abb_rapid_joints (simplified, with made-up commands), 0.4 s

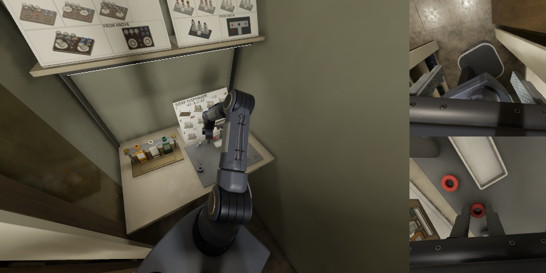R joints 45 46 8 80 -31 45 116, 441 -519 39, 0 0 -100, -70 71 0, 24. L joints 6 -33 -12 112 -26 94 35, 169 385 390, 0 0 -100, 82 -57 0, 110. Torso joints 587. Base. Head -45 48. Camera 27 -57 779, 47 -47 -75, -71 -70 0
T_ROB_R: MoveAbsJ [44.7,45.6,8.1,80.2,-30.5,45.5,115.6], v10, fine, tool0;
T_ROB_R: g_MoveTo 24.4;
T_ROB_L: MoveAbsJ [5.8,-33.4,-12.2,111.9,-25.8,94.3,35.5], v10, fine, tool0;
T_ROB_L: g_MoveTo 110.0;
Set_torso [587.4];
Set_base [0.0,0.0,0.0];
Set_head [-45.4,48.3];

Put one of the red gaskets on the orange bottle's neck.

T_ROB_R: MoveAbsJ [37.4,37.5,8.2,84.5,-28.9,51.1,120.0], v300, fine, tool0;
T_ROB_R: g_MoveTo 0.3;
Set_base [0.0,-0.1,0.0];
